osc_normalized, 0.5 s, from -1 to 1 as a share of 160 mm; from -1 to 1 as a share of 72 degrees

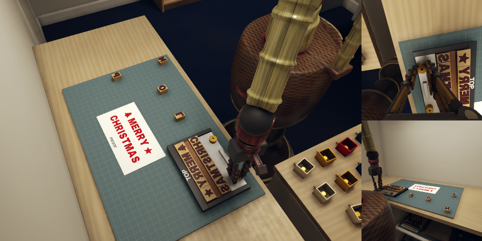R 449 293 49, 0 1 -100, 98 -20 0, 24. Base. Camera 821 562 887, -31 -51 -80, -86 52 0

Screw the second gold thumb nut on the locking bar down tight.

[-0.001, -0.003, 0.006, 0.001, 0.001, -0.012, 0.40, 0.000, 0.000, 0.000]
